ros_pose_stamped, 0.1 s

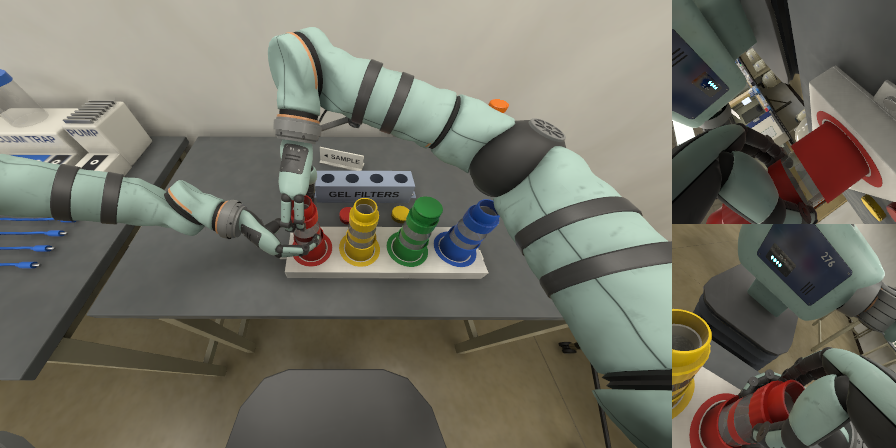R 410 55 146, 1 0 -100, -97 24 -1, 41, tips 15 13 105, 19 66 105, 3 67 105. L 408 54 93, 47 -83 -29, 87 49 0, 41, tips 13 -9 105, 18 -63 105, 4 -63 105. Base. Head 0 43. Camera 173 1 441, 59 0 -81, 0 -100 0
right_pose: {position: {x: 0.4104, y: 0.0547, z: 0.1463}, orientation: {x: -0.615, y: 0.788, z: -0.005, w: 0.004}}
right_gripper: {position: 0.0410}
right_thumb: {thumb_x: 0.0150, thumb_y: 0.0126, thumb_z: 0.1046}
right_index: {index_x: 0.0187, index_y: 0.0656, index_z: 0.1054}
right_middle: {middle_x: 0.0034, middle_y: 0.0667, middle_z: 0.1052}
left_pose: {position: {x: 0.4077, y: 0.0543, z: 0.0933}, orientation: {x: 0.404, y: 0.695, z: -0.299, w: 0.514}}
left_gripper: {position: 0.0411}
left_thumb: {thumb_x: 0.0126, thumb_y: -0.0089, thumb_z: 0.1046}
left_index: {index_x: 0.0176, index_y: -0.0625, index_z: 0.1054}
left_middle: {middle_x: 0.0036, middle_y: -0.0626, middle_z: 0.1054}
base: {forward: 0.0000, left: 0.0000, turn_left: 0.000}
head: {pan: 0.000, tilt: 0.751}

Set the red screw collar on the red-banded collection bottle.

right_pose: {position: {x: 0.4105, y: 0.0556, z: 0.1429}, orientation: {x: -0.414, y: 0.910, z: 0.000, w: 0.001}}
right_gripper: {position: 0.0263}
right_thumb: {thumb_x: 0.0151, thumb_y: 0.0406, thumb_z: 0.0966}
right_index: {index_x: 0.0173, index_y: 0.0466, index_z: 0.1014}
right_middle: {middle_x: 0.0034, middle_y: 0.0563, middle_z: 0.1031}
left_pose: {position: {x: 0.4081, y: 0.0537, z: 0.0934}, orientation: {x: 0.404, y: 0.695, z: -0.300, w: 0.514}}
left_gripper: {position: 0.0262}
left_thumb: {thumb_x: 0.0148, thumb_y: -0.0425, thumb_z: 0.0964}
left_index: {index_x: 0.0169, index_y: -0.0422, index_z: 0.1000}
left_middle: {middle_x: 0.0039, middle_y: -0.0494, middle_z: 0.1013}
base: {forward: 0.0000, left: 0.0001, turn_left: 0.000}
